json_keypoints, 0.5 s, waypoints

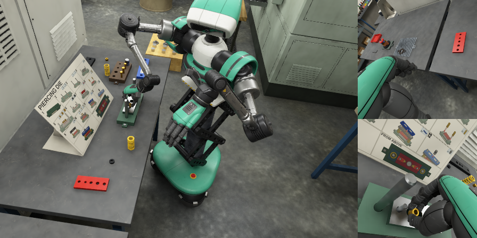R 426 -128 927, 2 -5 -100, 49 -87 5, 7, tips 16 33 124, 24 52 125, 6 57 125, -10 43 56, -22 42 51. L 500 339 1189, 0 0 -100, -100 0 0, 96, tips 15 12 123, 21 -106 124, 4 -106 125, -13 -107 122, -28 -104 102. Base. Camera 930 758 1849, -50 -50 -70, -78 62 11
{"right": {"points": [423.7, -121.5, 1046.9, 419.3, -116.1, 926.4, 432.3, -139.2, 927.8], "thumb": [15.5, 32.8, 123.8], "index": [23.8, 52.0, 125.1], "middle": [6.4, 56.6, 125.3], "ring": [-10.1, 43.2, 55.9], "little": [-21.8, 41.6, 50.9]}, "left": {"points": [499.9, 339.0, 1308.8, 441.8, 338.4, 1188.9, 557.8, 338.6, 1188.8], "thumb": [15.1, 12.0, 123.1], "index": [21.1, -105.7, 124.2], "middle": [4.0, -106.2, 125.3], "ring": [-12.5, -106.9, 121.5], "little": [-28.1, -104.4, 102.2]}, "base": [0.0, 0.0, 0.000]}

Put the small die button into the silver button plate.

{"right": {"points": [428.3, -125.5, 1045.0, 425.6, -122.7, 924.6, 435.4, -140.1, 925.6], "thumb": [15.4, 41.7, 122.0], "index": [23.3, 50.0, 124.5], "middle": [5.9, 49.1, 121.8], "ring": [-10.3, 43.5, 55.7], "little": [-20.6, 39.8, 52.5]}, "left": {"points": [499.0, 338.9, 1309.0, 441.0, 338.9, 1189.0, 557.0, 339.0, 1188.9]}, "base": [0.2, 0.2, 0.000]}
